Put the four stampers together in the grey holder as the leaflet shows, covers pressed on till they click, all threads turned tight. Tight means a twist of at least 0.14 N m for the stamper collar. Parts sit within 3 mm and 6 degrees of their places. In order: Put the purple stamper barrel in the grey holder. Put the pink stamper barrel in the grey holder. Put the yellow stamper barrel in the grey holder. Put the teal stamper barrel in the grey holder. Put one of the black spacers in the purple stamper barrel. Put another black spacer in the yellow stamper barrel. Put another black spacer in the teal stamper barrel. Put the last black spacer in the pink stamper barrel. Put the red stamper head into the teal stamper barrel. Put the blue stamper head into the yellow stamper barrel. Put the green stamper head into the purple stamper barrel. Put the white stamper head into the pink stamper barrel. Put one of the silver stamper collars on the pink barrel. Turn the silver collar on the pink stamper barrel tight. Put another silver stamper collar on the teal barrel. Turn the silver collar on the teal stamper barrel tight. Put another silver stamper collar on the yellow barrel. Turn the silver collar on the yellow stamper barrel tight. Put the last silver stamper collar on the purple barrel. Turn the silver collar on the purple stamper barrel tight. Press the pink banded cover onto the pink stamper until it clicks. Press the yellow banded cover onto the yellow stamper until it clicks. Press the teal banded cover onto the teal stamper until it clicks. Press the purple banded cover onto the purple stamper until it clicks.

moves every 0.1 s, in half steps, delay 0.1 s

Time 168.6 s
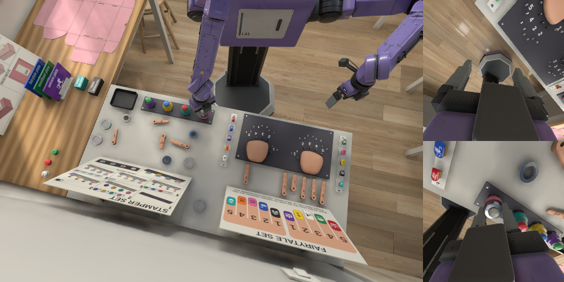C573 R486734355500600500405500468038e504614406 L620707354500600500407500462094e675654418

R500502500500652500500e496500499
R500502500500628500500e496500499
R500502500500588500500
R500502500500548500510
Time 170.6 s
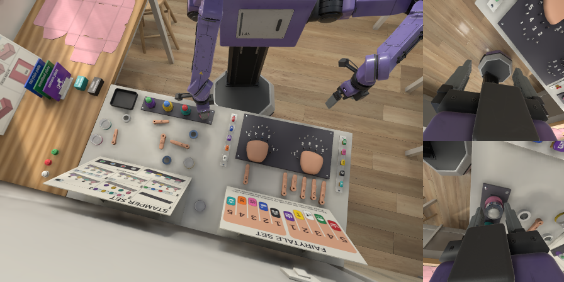C573 R486734356500600500527500404047e500613405 L620707354500600500407500462094e675654418

R500500500500354500500
R500500500500354500500
R500498500499352499500
R500498500499352499500
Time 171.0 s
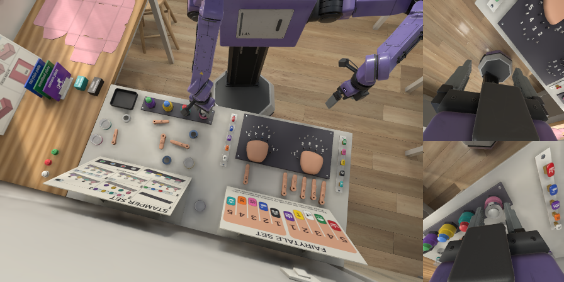C573 R486734356500600500592500461047e500613405 L620707354500600500407500462094e675654418

R500500500499352499500
R500500500500352500500
R500500500500354500500
R500500500500354500500
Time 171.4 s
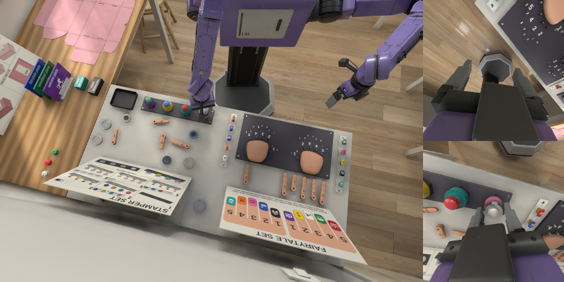C573 R486734356500600500592500540047e500613406 L620707354500600500407500462094e675654418

R500500500500354500500
R500500500500352500500
R499500501500352500500
R500500500501352499500
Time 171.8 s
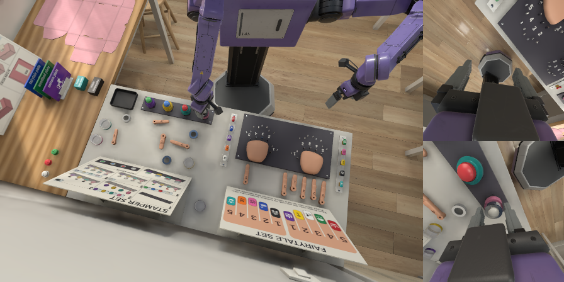C573 R486734355500600500544500590047e501613406 L620707354500600500407500462094e675654418

R500500500501352499500
R500500500501354499500
R500500500499354499500
R499500501499378499500
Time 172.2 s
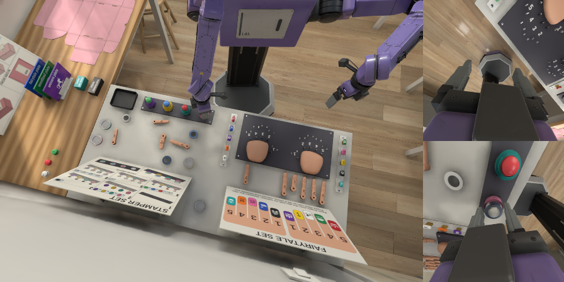C573 R486734355500600500457500590047e500613405 L620708354500600500407500462094e675654418

R500498500500420500500
R500500500500460500500
hold
R500500500
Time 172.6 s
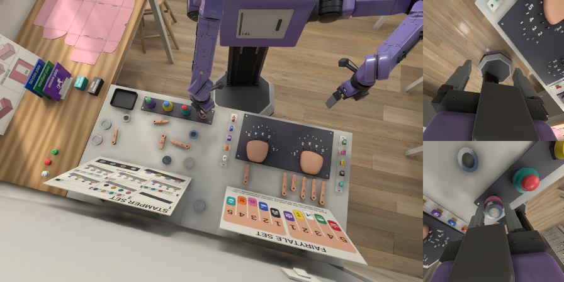C573 R486734355500600500428500570047e500613406 L620707354500600500407500462094e675654418

hold
hold
R499500501500500500460
R500500500500500500460
R500500500500500500460
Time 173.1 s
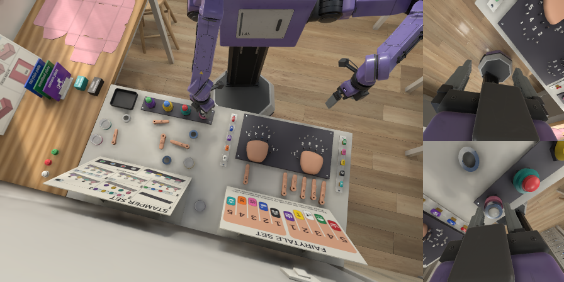C573 R486734356500600500428500569038e500613406 L620707354500600500407500462094e675654418

R500500500500500500490
R500500500500508500490
R500500500500544500490
R500500500500588500500e531510500
R500500500500622500500e525508500
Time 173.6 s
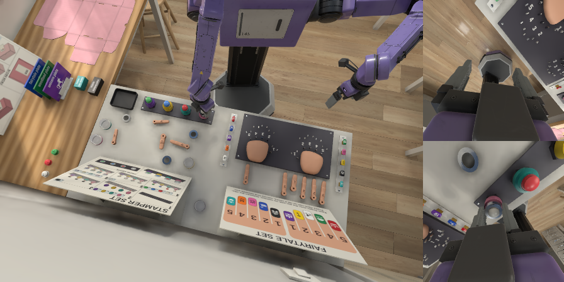C573 R486734356500600500436500577038e503614406 L620707354500600500407500462094e675654418

R500500500500638500500e514504500
R500500500500642500500e504502499
R500500500500644500500e500500500
R500500500500646500500e500500500
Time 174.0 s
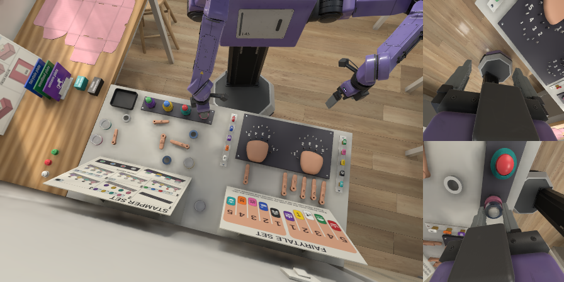C573 R486734355500600500494500600038e504614406 L620707354500600500407500462094e675654418

R499500501501646501500e497500500
R499500501501646501500e500500500
R499500501501646501500e499500499
R499500501500646500500e500500500
